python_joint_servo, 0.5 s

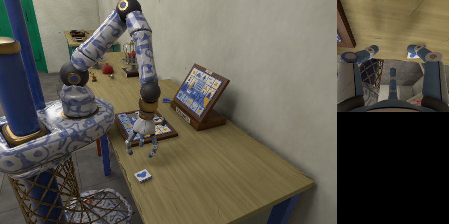R joints 28 38 -46 130 36 33 32, 150 -311 69, -17 4 -99, -67 -74 8, 72, tips 0 -44 147, 39 22 147, -37 22 147. Torso joints 585. Base. Camera -302 -875 626, 65 60 -47, 70 -72 4
arm.servo_j([0.482, 0.671, -0.808, 2.263, 0.626, 0.576, 0.553])
arm.gripper.move(0.072)
arm.move_thumb(0.000, -0.044, 0.147)
arm.move_index(0.039, 0.022, 0.147)
arm.move_middle(-0.037, 0.022, 0.147)
torso.move(0.585)
base.move(0.000, 0.000, 0.000)

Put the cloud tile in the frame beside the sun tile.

arm.servo_j([0.801, 0.739, -0.728, 2.128, 0.639, 0.572, 0.309])
arm.move_middle(-0.038, 0.022, 0.147)
